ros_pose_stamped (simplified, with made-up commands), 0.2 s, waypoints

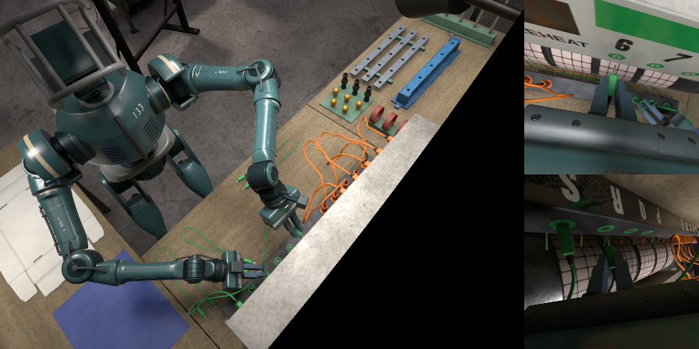R 621 58 100, 50 71 -50, -82 57 0, 11. L 642 187 269, 50 5 -87, 10 -99 0, 11. Base. Camera 878 -32 1134, -43 26 -86, 65 76 -9
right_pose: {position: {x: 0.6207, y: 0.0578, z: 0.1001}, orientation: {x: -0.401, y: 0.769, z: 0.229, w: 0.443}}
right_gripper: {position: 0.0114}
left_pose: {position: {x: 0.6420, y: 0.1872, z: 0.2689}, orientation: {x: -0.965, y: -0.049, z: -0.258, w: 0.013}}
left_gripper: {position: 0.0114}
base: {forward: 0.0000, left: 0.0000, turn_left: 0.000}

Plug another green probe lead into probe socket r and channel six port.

right_pose: {position: {x: 0.6207, y: 0.0578, z: 0.0971}, orientation: {x: -0.401, y: 0.769, z: 0.229, w: 0.443}}
right_gripper: {position: 0.0004}
left_pose: {position: {x: 0.6449, y: 0.1875, z: 0.2689}, orientation: {x: -0.965, y: -0.049, z: -0.259, w: 0.013}}
left_gripper: {position: 0.0004}
base: {forward: 0.0000, left: -0.0001, turn_left: 0.000}
